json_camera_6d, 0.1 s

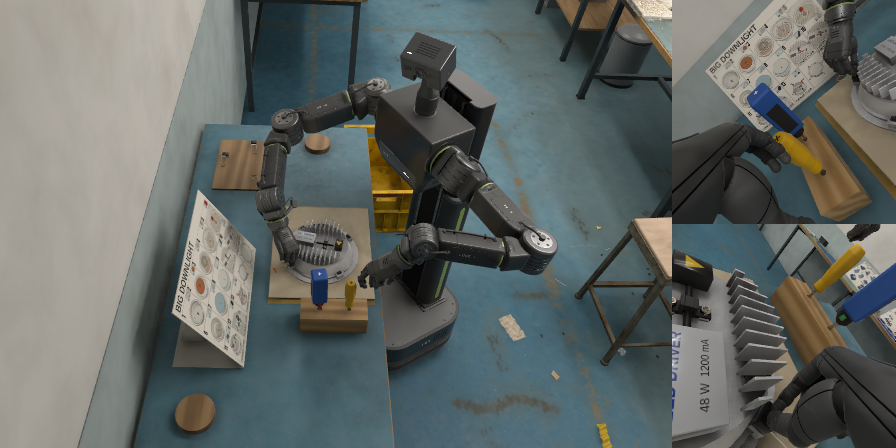R -139 107 1747, -7 69 72, 56 63 -54, 0, tips 13 34 103, 14 43 104, 5 36 59, -9 34 52, -18 33 47. L 109 156 1524, -5 68 74, 99 -5 10, 53, tips 13 -7 104, 20 -72 105, 5 -72 105, -9 -34 55, -18 -32 50. Base. Camera 1410, 5 -68 -74
{"right": {"position": [-0.139, 0.107, 1.747], "rotation": [0.827, -0.366, 0.427, 0.558, 0.628, -0.542], "gripper": 0.000, "thumb": [0.013, 0.034, 0.103], "index": [0.014, 0.043, 0.104], "middle": [0.005, 0.036, 0.059], "ring": [-0.009, 0.034, 0.052], "little": [-0.018, 0.033, 0.047]}, "left": {"position": [0.109, 0.156, 1.524], "rotation": [-0.105, -0.736, 0.669, 0.993, -0.047, 0.104], "gripper": 0.053, "thumb": [0.013, -0.007, 0.104], "index": [0.020, -0.072, 0.105], "middle": [0.005, -0.072, 0.105], "ring": [-0.009, -0.034, 0.055], "little": [-0.018, -0.032, 0.050]}, "base": [0.000, 0.000, 0.000]}

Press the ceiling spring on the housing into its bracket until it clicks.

{"right": {"position": [-0.139, 0.106, 1.748], "rotation": [0.827, -0.366, 0.427, 0.558, 0.628, -0.542], "gripper": 0.000, "thumb": [0.014, 0.046, 0.098], "index": [0.016, 0.031, 0.098], "middle": [0.005, 0.037, 0.058], "ring": [-0.009, 0.034, 0.051], "little": [-0.017, 0.034, 0.046]}, "left": {"position": [0.109, 0.156, 1.524], "rotation": [-0.105, -0.736, 0.669, 0.993, -0.047, 0.104], "gripper": 0.053, "thumb": [0.013, -0.006, 0.104], "index": [0.020, -0.072, 0.105], "middle": [0.005, -0.072, 0.105], "ring": [-0.009, -0.034, 0.054], "little": [-0.018, -0.033, 0.049]}, "base": [0.000, 0.000, 0.000]}
